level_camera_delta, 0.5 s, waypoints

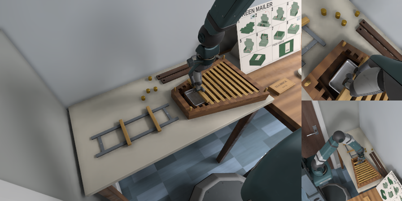R 156 526 456, 22 82 -53, -32 57 76, 0, tips 31 60 108, 20 42 64, 5 41 113. Base. Camera 594, -7 78 63, 100 9 0

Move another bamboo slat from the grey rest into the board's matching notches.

R500506500501500501500t498500500i500499500m500500500 B500500500
